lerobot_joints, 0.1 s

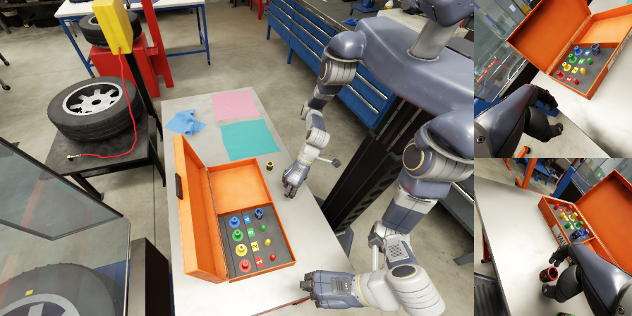R joints -76 -18 17 123 -11 -72 27, 267 9 39, 0 0 -100, 82 57 0, 44, tips 15 18 124, 24 76 125, 6 77 125, -10 40 66, -22 39 59. L joints 69 21 -26 113 46 -108 -44, 375 357 144, 0 0 -100, -90 43 0, 33, tips 15 -23 125, 23 -71 126, 7 -71 125, -10 -40 66, -22 -39 60. Torso joints 625. Base. Camera 609 397 817, -16 -61 -77, -97 26 -1
{"right_j1.pos": -75.8, "right_j2.pos": -18.5, "right_j3.pos": 16.7, "right_j4.pos": 123.3, "right_j5.pos": -11.2, "right_j6.pos": -72.3, "right_j7.pos": 26.9, "right_grip.pos": 46, "right_thumb_x.pos": 15.1, "right_thumb_y.pos": 17.6, "right_thumb_z.pos": 124.4, "right_index_x.pos": 23.6, "right_index_y.pos": 76.2, "right_index_z.pos": 125.1, "right_middle_x.pos": 6.5, "right_middle_y.pos": 76.6, "right_middle_z.pos": 125.2, "right_ring_x.pos": -9.8, "right_ring_y.pos": 40.1, "right_ring_z.pos": 65.6, "right_little_x.pos": -21.6, "right_little_y.pos": 38.9, "right_little_z.pos": 59.2, "left_j1.pos": 68.6, "left_j2.pos": 20.8, "left_j3.pos": -26.0, "left_j4.pos": 113.2, "left_j5.pos": 45.5, "left_j6.pos": -108.2, "left_j7.pos": -43.9, "left_grip.pos": 34, "left_thumb_x.pos": 15.0, "left_thumb_y.pos": -23.0, "left_thumb_z.pos": 124.6, "left_index_x.pos": 23.5, "left_index_y.pos": -70.7, "left_index_z.pos": 125.5, "left_middle_x.pos": 6.6, "left_middle_y.pos": -71.3, "left_middle_z.pos": 125.3, "left_ring_x.pos": -10.0, "left_ring_y.pos": -39.9, "left_ring_z.pos": 66.1, "left_little_x.pos": -21.5, "left_little_y.pos": -38.8, "left_little_z.pos": 59.8, "t1.pos": 625.3, "forward.pos": 0.0, "left.pos": 0.0, "turn_left.pos": 0.0}

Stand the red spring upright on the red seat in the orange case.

{"right_j1.pos": -75.7, "right_j2.pos": -18.7, "right_j3.pos": 16.5, "right_j4.pos": 122.6, "right_j5.pos": -11.4, "right_j6.pos": -71.3, "right_j7.pos": 27.3, "right_grip.pos": 45, "right_thumb_x.pos": 15.0, "right_thumb_y.pos": 17.9, "right_thumb_z.pos": 124.3, "right_index_x.pos": 23.6, "right_index_y.pos": 76.2, "right_index_z.pos": 125.1, "right_middle_x.pos": 6.5, "right_middle_y.pos": 76.5, "right_middle_z.pos": 125.2, "right_ring_x.pos": -9.9, "right_ring_y.pos": 40.1, "right_ring_z.pos": 64.8, "right_little_x.pos": -21.4, "right_little_y.pos": 38.9, "right_little_z.pos": 59.3, "left_j1.pos": 68.6, "left_j2.pos": 20.8, "left_j3.pos": -26.0, "left_j4.pos": 113.2, "left_j5.pos": 45.5, "left_j6.pos": -108.2, "left_j7.pos": -43.9, "left_grip.pos": 34, "left_thumb_x.pos": 14.9, "left_thumb_y.pos": -23.1, "left_thumb_z.pos": 124.6, "left_index_x.pos": 23.5, "left_index_y.pos": -70.6, "left_index_z.pos": 125.5, "left_middle_x.pos": 6.6, "left_middle_y.pos": -71.3, "left_middle_z.pos": 125.3, "left_ring_x.pos": -10.0, "left_ring_y.pos": -39.9, "left_ring_z.pos": 65.5, "left_little_x.pos": -21.3, "left_little_y.pos": -38.8, "left_little_z.pos": 59.8, "t1.pos": 625.3, "forward.pos": 0.0, "left.pos": 0.0, "turn_left.pos": 0.0}
